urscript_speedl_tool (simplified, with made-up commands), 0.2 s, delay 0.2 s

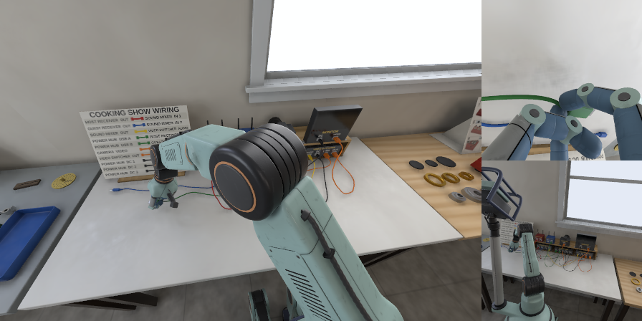R -308 554 326, -37 93 -6, -92 -37 -14, 13, tips 0 27 99, 9 1 131, -8 1 131. Base. Head -8 45. Camera 596, 0 71 71, 100 0 0

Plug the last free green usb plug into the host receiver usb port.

speedl(in_tool([0.127, -0.147, -0.113, 0.16, -0.23, 0.63]), a=5)
rq_move(255)
set_thumb([0.000, 0.000, 0.000])
set_index([0.000, 0.000, 0.000])
set_middle([0.000, 0.000, 0.000])
set_base([0.000, 0.000, 0.00])
set_head([0.00, 0.00])
